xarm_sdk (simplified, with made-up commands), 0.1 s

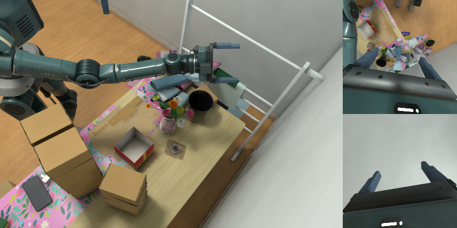R 839 -269 556, 95 -21 22, -11 43 90, 110. L 416 -4 605, 0 0 -100, 0 100 0, 110. Camera 521 -829 1197, 11 50 -86, 99 -9 8
right.set_servo_cartesian([839.2, -268.6, 556.1, 76.3, 22.7, 72.1])
right.set_gripper_position(850)
left.set_servo_cartesian([416.1, -3.8, 605.1, -179.9, 0.0, 180.0])
left.set_gripper_position(850)

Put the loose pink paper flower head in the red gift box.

right.set_servo_cartesian([834.2, -288.5, 533.9, 81.2, 10.0, 69.0])
left.set_servo_cartesian([416.1, -3.9, 605.4, -179.9, 0.0, 180.0])
